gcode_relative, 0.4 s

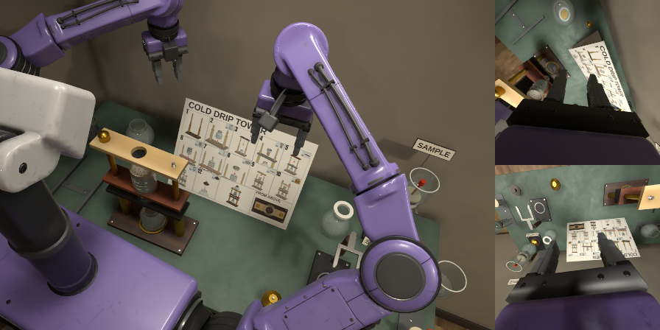R 429 -161 1204, 0 0 -100, -18 98 0, 74. L 563 185 1114, 0 0 -100, 80 -60 1, 40. Base. Camera -34 -264 1729, 58 19 -79, 44 -89 11

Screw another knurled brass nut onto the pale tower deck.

M100 (base) -0.4 0.0 -9.0
